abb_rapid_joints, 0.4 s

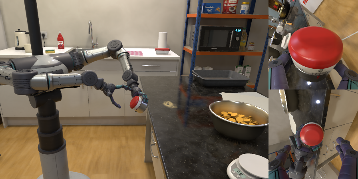R joints 93 3 87 70 80 33 16, 448 144 135, 45 71 -55, -27 -47 -84, 77, tips 0 -44 96, 8 44 97, -8 44 97. L joints 121 47 33 93 -25 2 -15, 489 210 89, 76 -40 -52, -62 -19 -76, 54, tips 0 34 96, 8 -32 97, -8 -32 97. Torso joints 288. Camera 1009 -419 458, -63 70 -34, 74 67 2
T_ROB_R: MoveAbsJ [93.3,2.7,87.1,69.6,79.9,32.9,15.7], vmax, fine, tool0;
T_ROB_R: g_MoveTo 77.2;
T_ROB_R: Set_thumb [0.0,-44.4,96.0];
T_ROB_R: Set_index [7.6,44.0,97.0];
T_ROB_R: Set_middle [-7.6,44.0,97.0];
T_ROB_L: MoveAbsJ [120.8,47.0,32.7,93.2,-24.9,1.7,-15.1], vmax, fine, tool0;
T_ROB_L: g_MoveTo 54.4;
T_ROB_L: Set_thumb [0.0,33.9,95.8];
T_ROB_L: Set_index [7.6,-31.7,96.9];
T_ROB_L: Set_middle [-7.6,-31.9,96.6];
Set_torso [288.0];

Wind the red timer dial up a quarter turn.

T_ROB_R: MoveAbsJ [93.0,1.6,87.1,67.8,80.3,32.7,14.5], vmax, fine, tool0;
T_ROB_R: g_MoveTo 72.8;
T_ROB_R: Set_thumb [0.0,-39.9,96.0];
T_ROB_R: Set_index [7.6,41.5,97.0];
T_ROB_R: Set_middle [-7.6,41.5,97.0];
T_ROB_L: MoveAbsJ [120.5,47.3,33.2,93.0,-25.0,1.3,-15.1], vmax, fine, tool0;
T_ROB_L: g_MoveTo 39.9;
T_ROB_L: Set_thumb [0.0,-8.2,78.3];
T_ROB_L: Set_index [7.6,3.3,86.0];
T_ROB_L: Set_middle [-7.6,3.3,85.7];
